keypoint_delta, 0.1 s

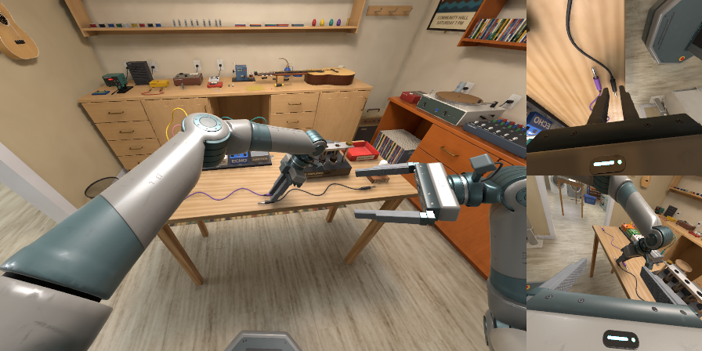R 255 340 317, -83 42 36, 34 -13 93, 128. L 40 532 476, -46 88 -7, 16 0 -99, 24. Camera 579, 0 67 75, 100 0 0

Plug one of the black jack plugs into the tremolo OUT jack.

R500500500500500500499500500 L488523500500500499499500499
